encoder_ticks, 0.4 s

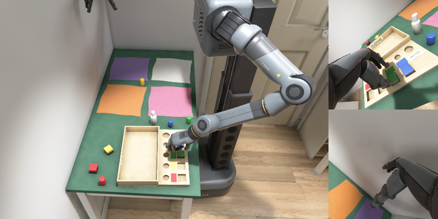R joints 62 67 -31 108 -114 91 -135, 552 -159 527, 0 0 -100, 100 0 0, 96, tips 17 -13 122, 29 106 123, 6 107 125, -18 107 121. L joints -54 56 -18 119 -15 -16 56, 243 340 84, -1 -2 -100, -99 12 1, 46, tips 17 -15 124, 26 -78 125, 6 -78 125, -13 -40 66. Torso joints 847. Base. Camera 378 1017 1051, -7 -69 -72, -100 10 0
2751,2813,1693,3274,754,3087,517,96,17,-13,122,29,106,123,6,107,125,-18,107,121,1432,2690,1849,3405,1880,1864,2684,46,17,-15,124,26,-78,125,6,-78,125,-13,-40,66,847,0,0,2048

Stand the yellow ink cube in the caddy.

2751,2813,1694,3274,754,3087,517,96,17,-13,122,29,106,124,6,107,125,-18,107,121,1581,2670,1795,3429,1940,1676,2731,47,17,-15,124,26,-78,125,6,-78,125,-13,-40,66,846,0,0,2048
